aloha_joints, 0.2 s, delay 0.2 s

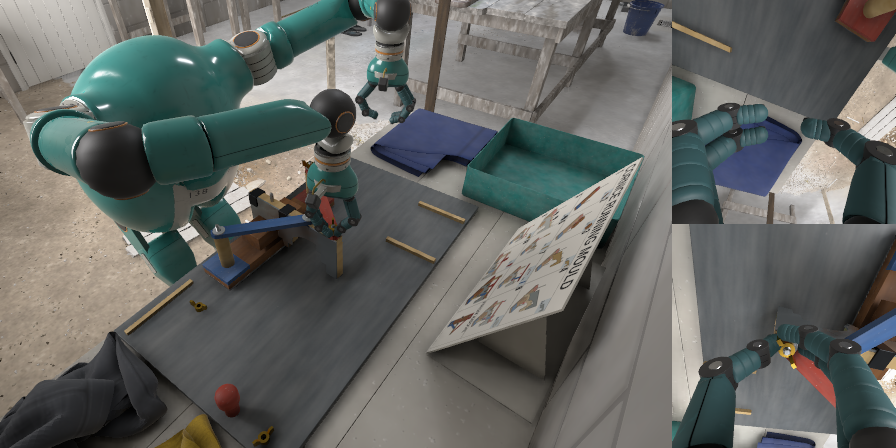R joints 131 43 -87 87 -72 87 57, 516 -18 148, -1 -2 -100, -97 -24 2, 5, tips 0 -10 144, 12 2 142, -12 22 149. L joints 113 96 -65 117 -69 98 -109, 428 304 204, 0 -1 -100, -94 -35 1, 28, tips 0 24 129, 12 -22 131, -12 -22 131. Torso joints 377. Base. Camera 870 -473 686, -45 59 -67, 81 59 -2
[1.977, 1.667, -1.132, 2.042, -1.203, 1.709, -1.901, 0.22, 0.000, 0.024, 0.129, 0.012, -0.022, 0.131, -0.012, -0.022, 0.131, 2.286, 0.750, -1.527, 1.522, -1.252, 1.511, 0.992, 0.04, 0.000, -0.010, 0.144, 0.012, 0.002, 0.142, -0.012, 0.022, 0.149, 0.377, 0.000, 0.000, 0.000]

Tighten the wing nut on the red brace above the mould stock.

[1.976, 1.672, -1.131, 2.045, -1.202, 1.708, -1.903, 0.23, 0.000, 0.023, 0.129, 0.012, -0.022, 0.131, -0.012, -0.022, 0.131, 2.261, 0.750, -1.483, 1.542, -1.284, 1.514, 0.662, 0.00, 0.000, -0.005, 0.142, 0.012, 0.001, 0.143, -0.012, 0.014, 0.147, 0.377, 0.000, 0.000, 0.000]
